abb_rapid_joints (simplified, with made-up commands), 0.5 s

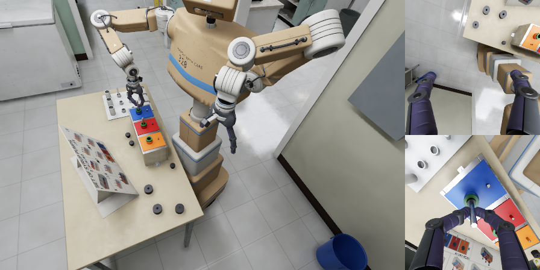R joints 84 44 -114 128 -68 -20 54, 254 -265 206, 0 3 -100, -46 89 3, 2, tips 0 -10 144, 0 9 146. L joints -9 146 26 126 -54 47 -110, 287 333 517, 0 0 -100, 0 -100 0, 126, tips 0 75 146, 0 -74 147. Torso joints 664. Base. Camera 688 586 1093, -49 -39 -78, -71 70 10
T_ROB_R: MoveAbsJ [83.9,43.6,-114.1,128.1,-67.9,-20.5,53.6], v10, fine, tool0;
T_ROB_R: g_MoveTo 2.2;
T_ROB_R: Set_thumb [0.0,-9.7,144.1];
T_ROB_R: Set_index [0.0,9.1,145.5];
T_ROB_L: MoveAbsJ [-8.6,146.5,25.9,126.0,-54.1,46.6,-109.7], v10, fine, tool0;
T_ROB_L: g_MoveTo 126.1;
T_ROB_L: Set_thumb [0.0,74.5,146.0];
T_ROB_L: Set_index [0.0,-74.1,146.5];
Set_torso [664.2];
Set_base [0.0,0.0,0.0];

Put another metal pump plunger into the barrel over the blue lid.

T_ROB_R: MoveAbsJ [80.1,44.2,-114.8,124.1,-64.3,-22.7,48.3], v40, fine, tool0;
T_ROB_R: g_MoveTo 0.0;
T_ROB_R: Set_thumb [0.0,22.7,122.5];
T_ROB_R: Set_index [0.0,-38.0,105.6];
T_ROB_L: MoveAbsJ [-8.6,146.6,25.9,125.9,-54.1,46.7,-109.7], v10, fine, tool0;
Set_base [0.0,-0.1,0.0];
